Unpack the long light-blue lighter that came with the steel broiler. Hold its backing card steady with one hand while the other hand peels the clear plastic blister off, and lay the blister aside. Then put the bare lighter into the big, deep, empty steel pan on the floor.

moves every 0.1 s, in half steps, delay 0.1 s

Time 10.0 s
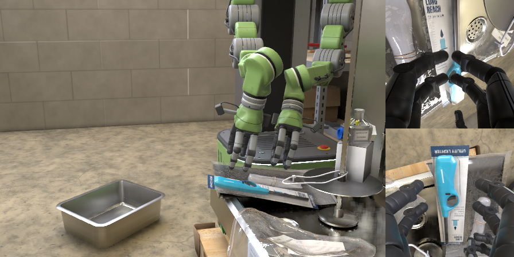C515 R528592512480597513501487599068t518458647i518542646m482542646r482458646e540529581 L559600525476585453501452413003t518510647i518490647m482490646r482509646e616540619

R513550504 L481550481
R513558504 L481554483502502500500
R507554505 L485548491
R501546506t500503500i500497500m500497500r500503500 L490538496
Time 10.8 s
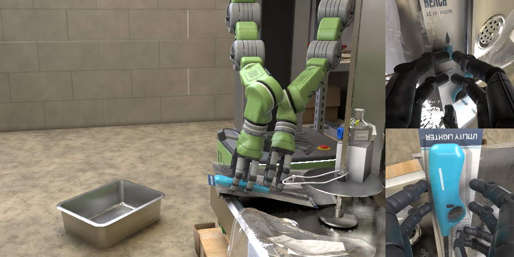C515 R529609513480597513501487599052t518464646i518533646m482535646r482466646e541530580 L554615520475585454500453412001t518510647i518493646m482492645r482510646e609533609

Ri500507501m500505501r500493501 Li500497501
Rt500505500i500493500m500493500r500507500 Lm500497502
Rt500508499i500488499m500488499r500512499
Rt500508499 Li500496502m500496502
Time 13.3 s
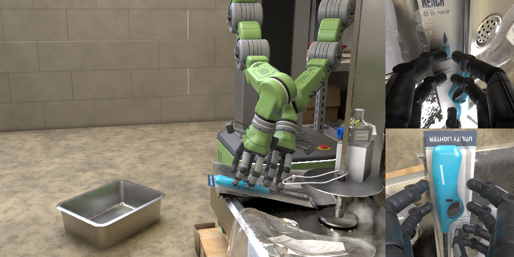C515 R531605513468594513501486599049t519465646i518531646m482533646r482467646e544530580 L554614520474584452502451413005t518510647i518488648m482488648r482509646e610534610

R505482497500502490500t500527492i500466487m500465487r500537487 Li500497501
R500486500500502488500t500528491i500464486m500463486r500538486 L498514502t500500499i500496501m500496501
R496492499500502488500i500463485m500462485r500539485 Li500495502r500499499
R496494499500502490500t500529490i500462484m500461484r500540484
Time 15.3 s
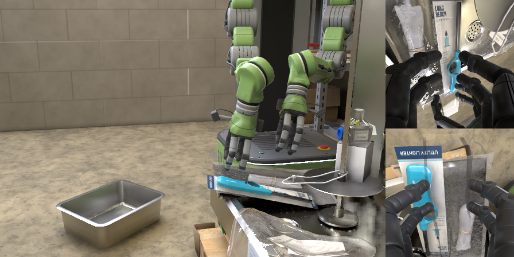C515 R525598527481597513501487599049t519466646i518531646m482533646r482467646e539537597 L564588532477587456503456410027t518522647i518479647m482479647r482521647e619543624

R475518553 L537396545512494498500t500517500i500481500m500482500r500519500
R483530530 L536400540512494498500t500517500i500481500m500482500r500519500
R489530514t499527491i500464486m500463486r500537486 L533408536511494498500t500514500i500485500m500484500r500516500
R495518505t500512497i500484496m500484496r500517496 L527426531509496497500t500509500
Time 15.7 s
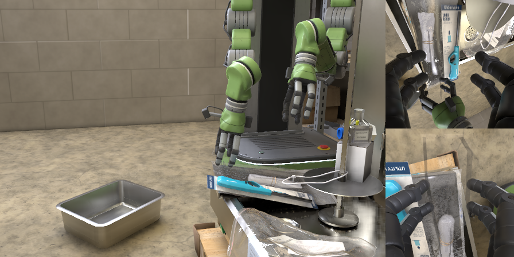C515 R520601539482598513501487599049t519466646i518531646m482533646r482467646e538540608 L572567540480590461506462408072t518544647i518457647m482457647r482543647e621542625

R498506502500500500500t500499500i500500501m500500501r500500501 L520444526
Ri500501500m500501500r500499500 L512468516504498499500
Rt500499500i500501500m500501500r500499500
Rt500499500i500501500m500501500r500499500 L502496502
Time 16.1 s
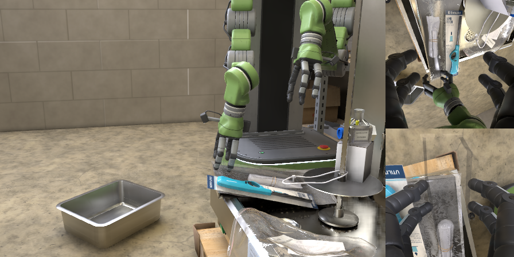C515 R519603539482597513501487599053t519464646i518533647m482535647r482465647e538540608 L576556545481591464508465407089t518553647i518448647m482447647r482553647e620541623

Rt500496500i500504500m500504500r500496500
Rt500495500i500507500m500505500r500494500
Rt500497500i500506500m500504500r500496500
R504488501t500500501i500503500m500501500
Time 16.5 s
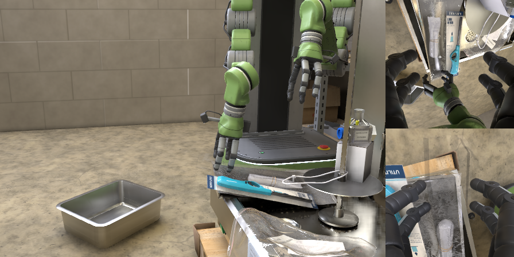C515 R519603539482597513501487599061t519460646i518537647m482539647r482462647e538540608 L576555545482592465508466406089t518553647i518448647m482447647r482553647e620540623

R507470497t500501500
R512454486500502500500t500501500i500499500m500499500r500501500
R516448466t500509499i500487498m500487498r500513498
R517462444500502502500t500502500i500498500m500498500r500502500
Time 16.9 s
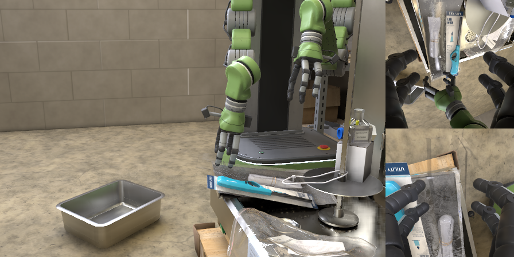C515 R521598538482598513502487599063t519460646i518540647m482540647r482460647e538539607 L576555545482592465508466406089t518553647i518448647m482447647r482553647e620540623

R517488420500504502500t500508500i500489499m500489499r500510499
R517508412498506502500t500498501i500504501m500504501r500496501
R514514417497506504500t500498500
R511512433
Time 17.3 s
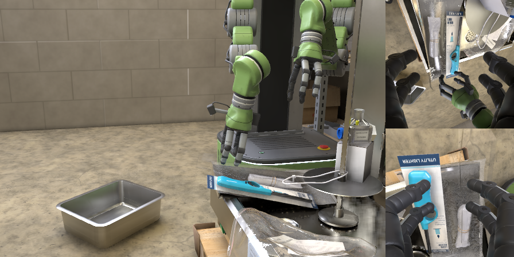C515 R524595523481597514505487599048t519467647i518531646m482531646r482468646e538534592 L576555545482592465508466406089t518553647i518448647m482447647r482553647e620540623

R509506449496502501500
R507504469
R504500487
hold
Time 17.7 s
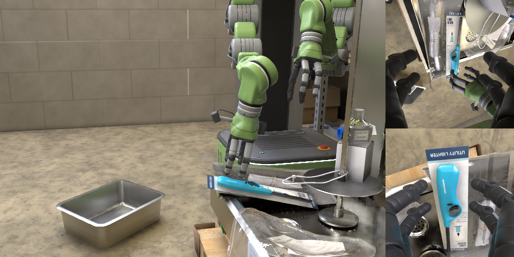C515 R526597512480597513507488599057t519463646i518536647m482537647r482463647e539529581 L576555545482592465508466406089t518553647i518448647m482447647r482553647e620540623

R500498500
hold
R504508503
R513524504502498500500
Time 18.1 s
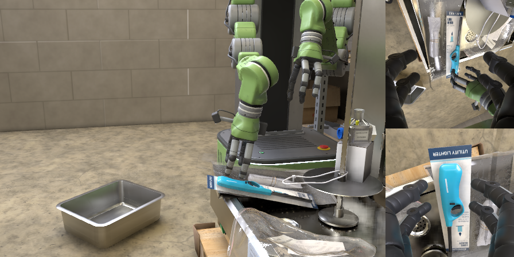C515 R526597512480597512507489599057t519463646i518537647m482537647r482463647e539529581 L576555545482592465508466406089t518553647i518448647m482447647r482553647e620540623

R517538505
R511546506
R503546509t500501500i500498500m500498500r500502500
R499536506t500507499i500489498m500489498r500511498
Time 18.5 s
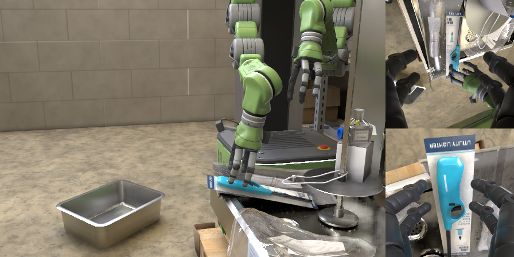C515 R528604512480597514506487599057t519463646i518537647m482537647r482463647e540529580 L576555545482592465508466406089t518553647i518448647m482447647r482553647e620540623

R497522504t500502500i500498500m500498500r500502500
Rt500506500i500492499m500492499r500508499
Rt500499501i500504501m500503501r500497501
Ri500503500
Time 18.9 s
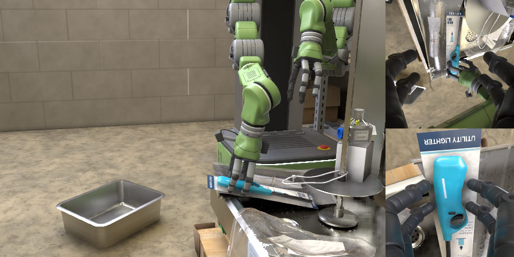C515 R528610513480597513506488599047t519467646i518531646m482531646r482469646e540530580 L576555545482592465508466406089t518553647i518448647m482447647r482553647e620540623

Rt500504500i500496500m500496500r500504500
Ri500495500m500495500r500505500
Rt500505500m500495500r500505500
Rt500505500i500495500m500495500r500501500
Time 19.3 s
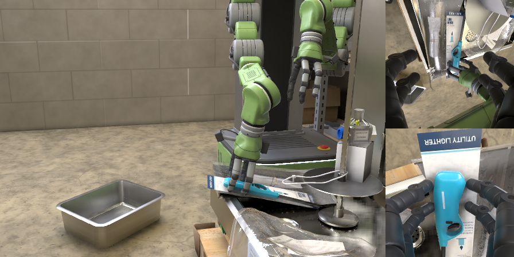C515 R528610513480597513506488599041t519471647i518529646m482528647r482471647e540530580 L576555545482592465508466406089t518553647i518448647m482447647r482553647e620540623

Rt500505500i500501500m500495500
Rt500505500i500501500m500495500
R500498502t500504499i500493498m500494498r500507498
Rt500512496i500480494m500481493r500520494
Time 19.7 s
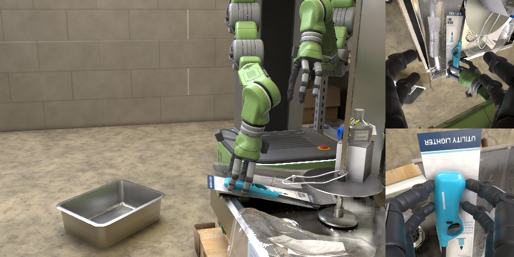C515 R528610513480597513506488599036t519476647i518528647m482526647r482471647e540530580 L576555545482592465508466406089t518553647i518448647m482447647r482553647e620540623

Rt500520492i500469488m500470487r500531488
Rt500522490i500468487m500467485r500534486
R502488500
R505472497t500521491
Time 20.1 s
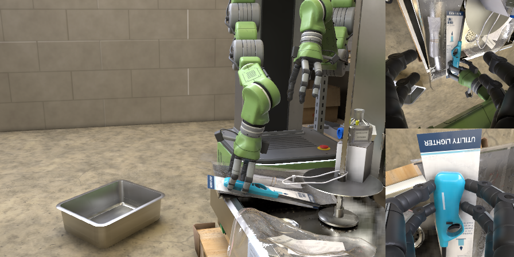C515 R528610513480597513506488599032t519477646i518525646m482524646r482474646e540530580 L576555545482592465508466406089t518553647i518448647m482447647r482553647e620540623

R498458498
R485452504
R476454508
R476464508
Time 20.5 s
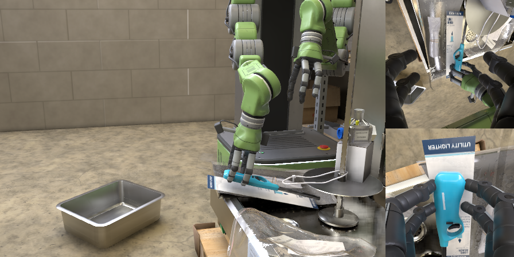C515 R527603513480597513506488599031t519478646i518525646m482524646r482474646e540530581 L576555545482592465508466406089t518553647i518448647m482447647r482553647e620540623

R483476505
R491488503
hold
hold
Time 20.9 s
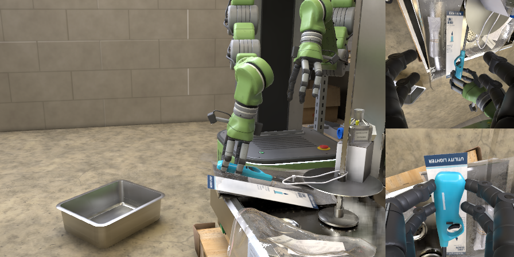C515 R523598514480597513506488599031t519478646i518525646m482524646r482474646e538530583 L576555545482592465508466406089t518553647i518448647m482447647r482553647e620540623

hold
R480490509t500524489i500464484m500463482r500537483
R457482517t500525489i500463483m500462481
R433476525500502498500r500538482e474514520
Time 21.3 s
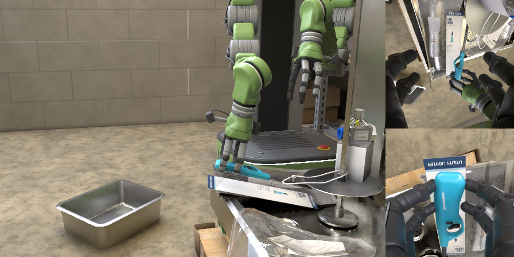C515 R521597515480597513506488599031t519478646i518525646m482524646r482474646e538530583 L576555545482592465508466406089t518553647i518448647m482447647r482553647e620540623

R420472531499504494500
R410470540496510487500
R405468549495516483500
R403474557495522483500
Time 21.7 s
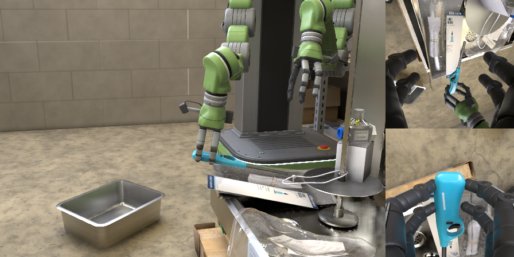C515 R504592522487598512510489599031t519478646i518525646m482524646r482474646e531533589 L576555545481592465508466406089t518553647i518448647m482447647r482553647e620541623

R404482563494528487500
R414492567493532493500
R420498568494536497500
R424500566494538499500
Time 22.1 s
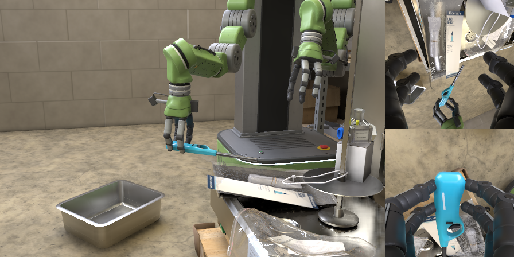C515 R486589534498600508529493595031t519478646i518525646m482524646r482474646e523534596 L576555545482592465508466406089t518553647i518448647m482447647r482553647e620541623

R426502567494538499500
R426502567494538499500
R428502567494538499500
R429504571496540499500
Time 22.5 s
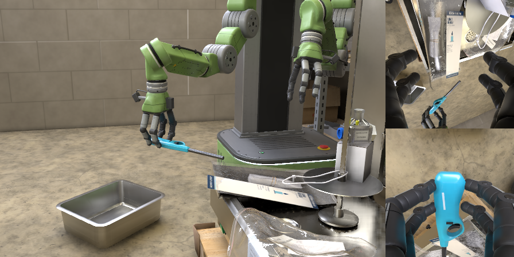C515 R470590548501600504554496584031t519478646i518525646m482524646r482474646e519535604 L576555545482592465508466406089t518553647i518448647m482447647r482553647e620541623

R433504574496538501500
R437506575496538501500
R441508577498538502500
R444510580498538500500
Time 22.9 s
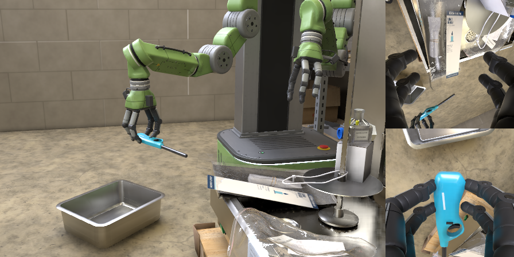C515 R457591563502600500575499567031t519478646i518525646m482524646r482474646e516536610 L576555545482592465508466406089t518553647i518448647m482447647r482553647e620541623

R448510583500538502500
R452510583500540502500
R454512584500540502500
R457514588502538502500
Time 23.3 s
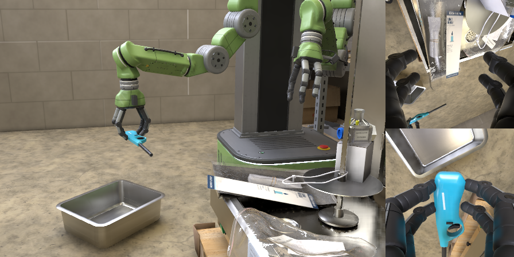C515 R446594579502600499590499543031t519478646i518525646m482524646r482474646e513536615 L576555545482592465508466406089t518553647i518448647m482447647r482553647e620541623

R459514590502538502500
R461516591502538502500
R461516589502538500500
R464514583502536500500
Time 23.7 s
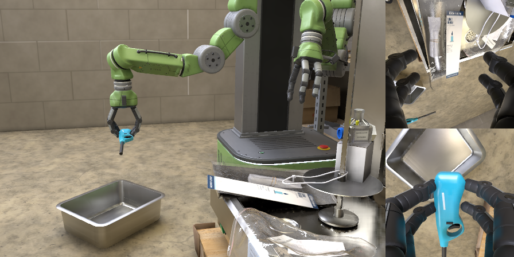C515 R437598598501600499598499517031t519478646i518525646m482524646r482474646e511537620 L576555545482592465508466406089t518553647i518448647m482447647r482553647e620541623

R467512578502532502500
R474510561502526502500
R483508544502518502500
R490500523502510502500
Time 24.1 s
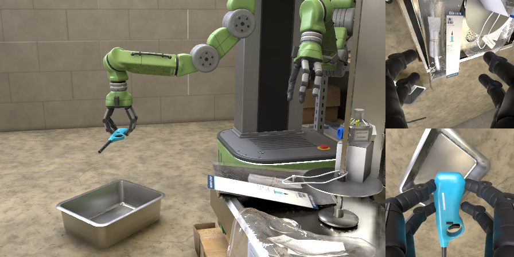C515 R431601612501600500600499496031t519478646i518525646m482524646r482474646e507536624 L576555545482592465508466406089t518553647i518448647m482447647r482553647e620541623

hold
hold
hold
hold
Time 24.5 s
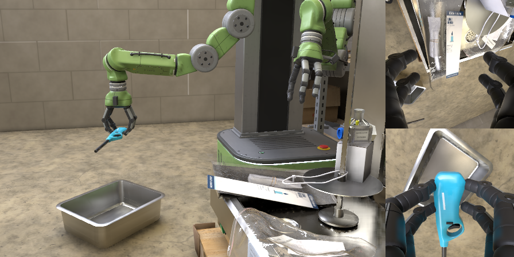C515 R430601614500600500600500493031t519478646i518525646m482524646r482474646e506536625 L576555545482592465508466406089t518553647i518448647m482447647r482553647e620541623

hold
R500498498
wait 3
R500500502 L500502500
R500510502e498510500 L500510500e498510500
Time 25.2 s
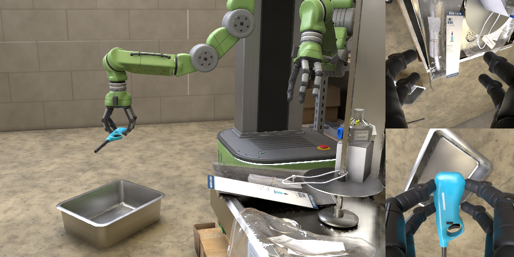C515 R430601613500600500600500493031t519478646i518525646m482524646r482474646e506536625 L576555545482592465508466406089t518553647i518448647m482447647r482553647e620541623

R500522500e498524500 L500522502e498524498
R502536500e500538500 L502536502e500538500
R502544500e500544500 L502546502e502544502
R502554502e498546500 L502556500e503546505
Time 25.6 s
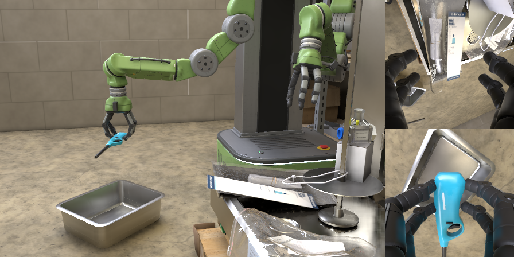C515 R430607613500600500600500493031t519478646i518525646m482524646r482474646e506540625 L576561545482592465508466406089t518553647i518448647m482447647r482553647e620545623

R500550502e498544500 L500550500e502546502
R500544500e498544500 L500544500e500544500
R500538500e498544500 L500540502e498544500
R500542500e500544500 L502544502e500544500
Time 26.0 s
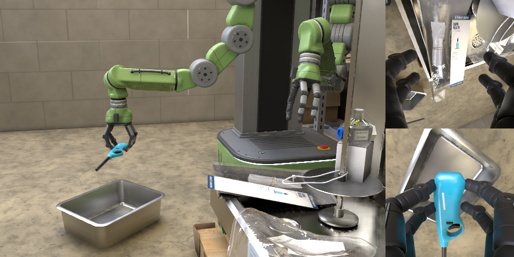C515 R430617613500600500600500493031t519478646i518525646m482524646r482474646e506550625 L576571545482592465508466406089t518553647i518448647m482447647r482553647e620555623

R500542500e498544500 L502544502e500544500
R500540500e498544500 L502540500e498544498
R500542500e500546500 L500542500e498546498
R502544500e500546500 L500544500e498546498
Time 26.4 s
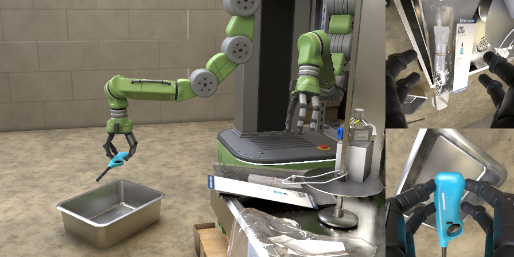C515 R430626613500600500600500493031t519478646i518525646m482524646r482474646e506559625 L576580545482592465508466406089t518553647i518448647m482447647r482553647e620564623

R502544500e500546500 L500546502e500546500
R500542500e498546500 L500542502e500544500
R500542502e498546500 L502542500e500544500
R500542502e498544500 L502542500e500544498
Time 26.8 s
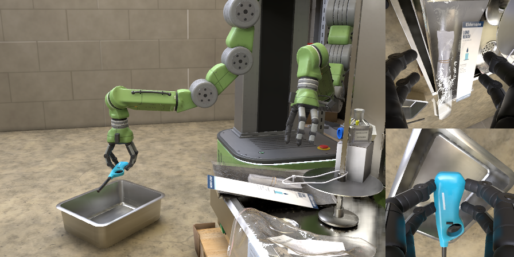C515 R430635613500600500600500493031t519478646i518525646m482524646r482474646e506568625 L576590546482592465508466406089t518553647i518448647m482447647r482553647e620573623

R500538500e500544500 L502540500e498544498
R502530500e500542500 L500532500e497540495
R502518500e500530500 L500520500e497528495
hold
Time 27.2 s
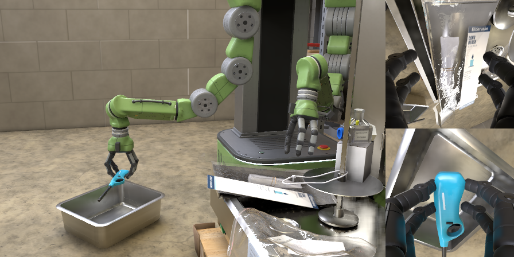C515 R430643613500600500600500493031t519478646i518525646m482524646r482474646e506577625 L576598545482592465508466406089t518553647i518448647m482447647r482553647e620582623

hold
hold
R500500500
hold
R500506500
